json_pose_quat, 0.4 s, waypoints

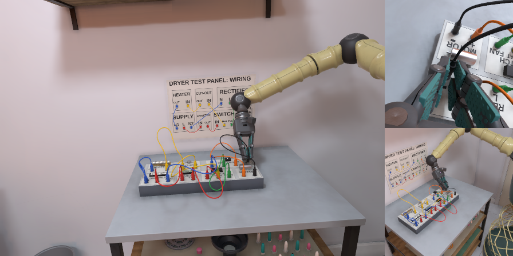R 659 -204 82, -40 41 -82, 71 70 0, 10. Camera 176 597 499, 66 -68 -30, -73 -68 -6
{"arm": {"position": [0.659, -0.204, 0.082], "rotation": [0.274, -0.370, -0.880, -0.117], "gripper": 0.010}}

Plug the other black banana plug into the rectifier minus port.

{"arm": {"position": [0.660, -0.204, 0.078], "rotation": [0.271, -0.367, -0.882, -0.118], "gripper": 0.000}}
